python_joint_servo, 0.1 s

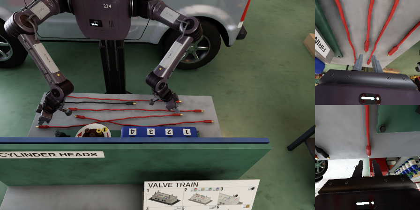R joints 99 13 -141 76 -74 3 58, 533 -297 66, 1 -57 -82, 100 4 -2, 27. L joints 97 45 -131 95 -81 -18 58, 442 412 64, -4 55 -84, -100 -8 -1, 27. Torso joints 780. Base. Camera 1160 192 1001, -62 9 -78, 4 100 8
right.servo_j([1.728, 0.227, -2.466, 1.320, -1.298, 0.056, 1.010])
right.gripper.move(0.027)
left.servo_j([1.699, 0.786, -2.286, 1.658, -1.412, -0.307, 1.006])
left.gripper.move(0.027)
torso.move(0.780)
base.move(0.000, 0.000, 0.000)

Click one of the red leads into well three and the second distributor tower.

right.servo_j([1.686, 0.213, -2.471, 1.266, -1.282, 0.043, 1.030])
left.servo_j([1.659, 0.741, -2.295, 1.609, -1.400, -0.321, 0.989])
